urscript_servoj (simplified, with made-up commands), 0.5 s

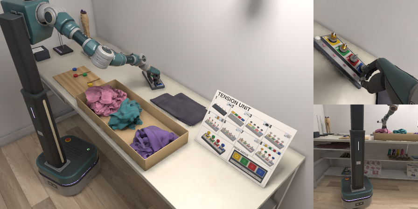R joints -13 63 -8 82 36 -36 47, 427 -553 862, -1 0 -100, 85 -53 0, 5, tips 15 36 124, 24 57 125, 6 56 125, -11 43 56, -22 41 51. Torso joints 852. Base. Camera -909 -1329 1827, 70 39 -60, 49 -87 0
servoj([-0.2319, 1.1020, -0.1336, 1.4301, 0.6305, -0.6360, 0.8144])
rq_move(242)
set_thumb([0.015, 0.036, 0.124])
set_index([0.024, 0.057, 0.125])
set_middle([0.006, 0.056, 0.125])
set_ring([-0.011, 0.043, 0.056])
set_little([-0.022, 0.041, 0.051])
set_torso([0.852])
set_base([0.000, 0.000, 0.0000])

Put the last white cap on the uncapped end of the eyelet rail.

servoj([-0.2199, 1.0842, -0.1439, 1.4118, 0.6205, -0.6263, 0.8072])
rq_move(255)
set_thumb([0.018, 0.056, 0.117])
set_index([0.022, 0.046, 0.121])
set_middle([0.006, 0.047, 0.121])
set_ring([-0.010, 0.043, 0.056])
set_base([0.000, 0.000, 0.0001])
